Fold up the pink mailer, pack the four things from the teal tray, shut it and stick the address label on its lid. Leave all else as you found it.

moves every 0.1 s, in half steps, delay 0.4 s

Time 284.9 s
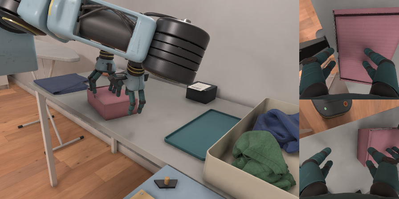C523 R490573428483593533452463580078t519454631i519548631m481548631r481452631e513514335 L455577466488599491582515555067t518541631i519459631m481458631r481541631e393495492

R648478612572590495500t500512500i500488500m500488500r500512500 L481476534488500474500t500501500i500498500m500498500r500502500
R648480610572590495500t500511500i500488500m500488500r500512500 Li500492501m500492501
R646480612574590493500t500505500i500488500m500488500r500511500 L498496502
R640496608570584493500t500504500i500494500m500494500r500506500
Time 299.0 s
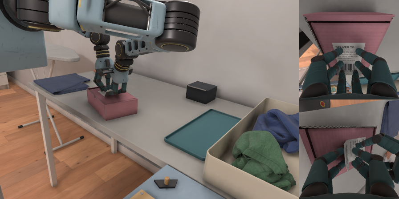C523 R468577461474589538451454574016t519482631i519514631m481514631r481484631e517505379 L460580473518596478583497555028t518523631i519478631m481478631r481523631e382501508

R514500480498500500500
R514500478504500504500
R518500476508500506500t500499500i500503500m500503500r500498500
R518498472514500510500
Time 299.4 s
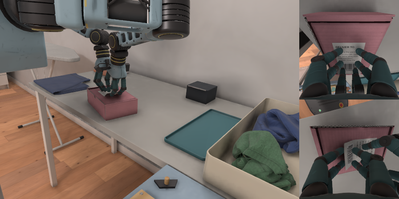C523 R469578459486597521447475581016t519482631i519514631m481514631r481483631e516503386 L460580473518596478583497555028t518522631i519478631m481478631r481523631e382501508

R516498476514500510500 Lt501505501
hold
hold
hold
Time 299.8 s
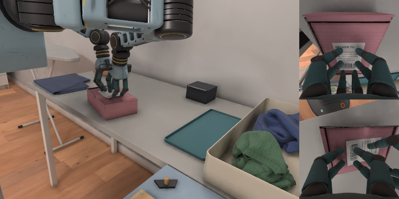C523 R472578455485596524447472580022t519481631i519519631m481519631r481481631e518503378 L460580473518596478583497555028t518522631i519478631m481478631r481523631e382501508

R500500500
Li500496501
R502498496504500502500t500501500r500501500
R516492474520500514500t500505499i500494499m500494499r500507498
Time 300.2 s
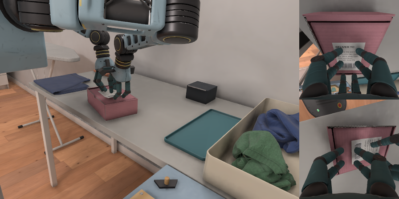C523 R473578453481594529449466579023t519481631i519520631m481520631r481480631e518504373 L460580473518596478584497555029t519523631i519478631m481478631r481523631e382501508

R531486450538498527500t500503500i500497500m500497500r500503500
R545494427553498537500t500506498i500491498m500492498r500509497 Li500496502
R553506417559498539500t500499500i500501500m500501500r500499500
R551532427553502533500i500501501m500501501r500498501
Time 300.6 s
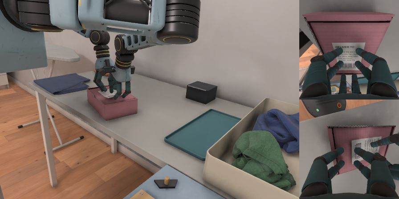C523 R474577451477591534450459576018t519483631i519518631m481517630r481483631e519504370 L460580473518596478584497555029t519522631i519478631m481478631r481523631e382501508

R541564449538504521500 Lt500505502
R526582476522504512500r500498501 Li500495502
R508578496e502526514
R496556508 Li500494501
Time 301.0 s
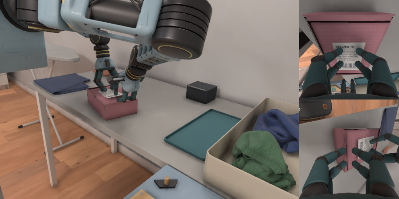C523 R481577440460572557460431560015t519484630i519515630m481516630r481485630e515507340 L460580473518596478584497555029t519523631i519478631m481478631r481523631e382501508

R488532516
R486514518 L502512492
L510510482
L517508468
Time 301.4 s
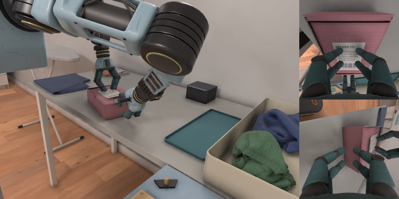C523 R483590438458564564465423554017t519483631i519517631m481517631r481483631e513512340 L460580473518596478583497555029t519522631i519478632m481478631r481523631e382500508

L525508460
L527508454t499504501i500498501
L527510454e536508485
L525510456t499502500i500501500e540502483
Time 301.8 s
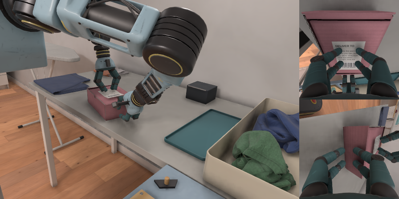C523 R482591440458564564465423554017t519483631i519517631m481517631r481483631e514513343 L461580471518596478583497555033t519524632i519475632m481478631r481523631e384501507

L525510456e536506483
L525510456t499500500i500502500e538510481
L527508456t500497499i500505499m500504499r500496499e536512481
L525508456t500493498i500510497m500509497r500491497e534508481
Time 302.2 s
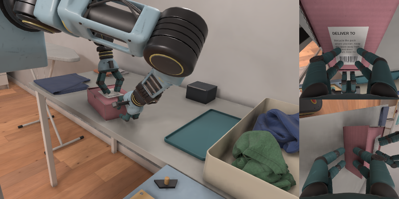C523 R482591440458564564465423554017t519483631i519517631m481517631r481483631e514513343 L466580464518596478583497555036t519526632i519474632m481478631r481523631e390501505

L523508458t500491497i500513496m500513496r500487496
L517506466i500510497m500509497r500491497
L510504478t500497501i500503500m500502500r500498500
Lt500501502i500497502m500496502r500503502
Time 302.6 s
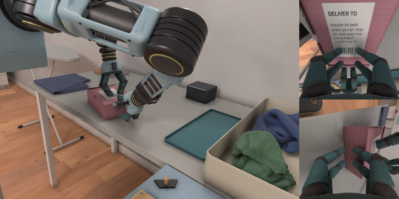C523 R482591440458564564465423554017t519483631i519517631m481517631r481483631e514513343 L470580458518596478583497555027t518523630i519479630m481481630r481520630e396501502

Lt500504502i500495502m500494502r500506502
Lt500509503i500490503m500490503r500510503
Lt500510503i500489503m500492502r500508502
R502496496 L498500500t500513502i500486502m500491501r500509501
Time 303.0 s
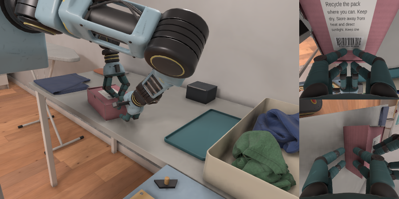C523 R482591440458564564465423554017t519483631i519517631m481517631r481483631e514513342 L473580453518596478584497555012t518515629i519487629m481488629r481513629e399501500

R516478476 L492472508t500527501i500473500m500482500r500518500
R529452454t500494500i500507500m500506500r500494500 L480440522t500541498i500459497m500472500r500528500
R535414443t500482500i500518500m500518500r500482500 L455422551t500540497i500460498m500464500r500535500
R531382446t500471500i500529500m500529500r500471500 L427424577t500525499i500472500m500468500r500532500e405456543
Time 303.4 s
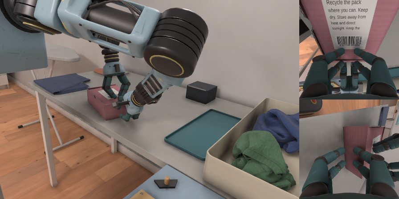C523 R482591440458564564465423554017t519483631i519517631m481517631r481483631e514513342 L473580453518596478584497555026t518521630i519480631m481478631r481522631e399501500

R525360454t500465500i500536500m500537500r500463500 L409432595t500509500i500487500m500479499r500521499
R521356464t500468500i500535499m500535499r500465499 L402438606i500496501
R518374472r500476499 L402440610t500498501
R512398478t500490500 L402440608e374480516
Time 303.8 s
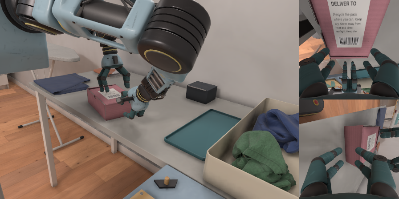C523 R488580432458564564465423554048t519467631i519531632m481531632r481469632e510506330 L467570460518596477583497555112t518566630i519437630m481444632r481556632e390496505

R506436486t500497499 L402442606i500501500
Rt500499500m500502500 L406444601
L419454587
R498496500 L437464567
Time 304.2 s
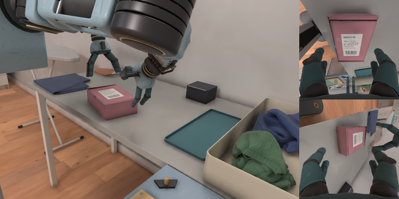C523 R491558426458565564465424554112t519435631i519564631m481564631r481436631e502500319 L452560478519595477583497555112t518566631i519433631m481434631r481566631e369492510

L461478541
hold
L492494506
hold
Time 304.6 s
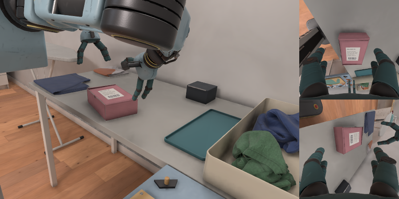C523 R492554425458564564465423554112t519434631i519566631m481566631r481434631e501499317 L438551493519595477583497555112t518566631i519434631m481434631r481566631e352491510

hold
hold
hold
hold
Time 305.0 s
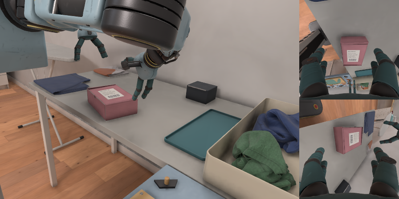C523 R492554425458564564465423554112t519434631i519566631m481566631r481434631e501499318 L436550496518596477584497555112t518566631i519434631m481434631r481566631e349491509

R498498498
hold
hold
hold
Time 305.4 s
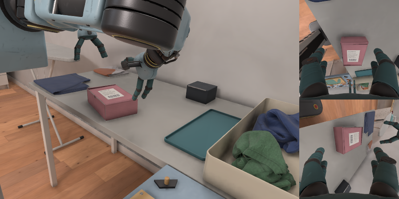C523 R492554425458564564465423554112t519434631i519566631m481566631r481434631e501499318 L436550496518596477584498555112t518566631i519434631m481434631r481566631e349491509

hold
hold
hold
hold
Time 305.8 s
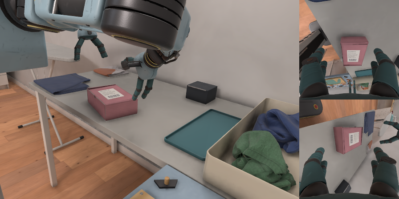C523 R492554425458564564465423554112t519434631i519566631m481566631r481434631e501499317 L436550496518596477584498555112t518566631i519434631m481434631r481566631e350491509

done
